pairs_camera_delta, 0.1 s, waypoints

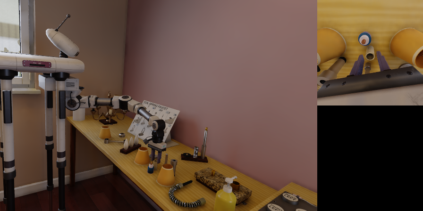R -17 336 1284, -8 98 18, -74 -18 64, 38. Base. Camera 637, 9 -98 -19

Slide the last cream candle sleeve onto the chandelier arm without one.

position x=-2 y=+23 z=+4 rotation rx=+0.0 ry=+0.5 rz=+0.1 | base forward=+0 left=+0 turn_left=+0.0
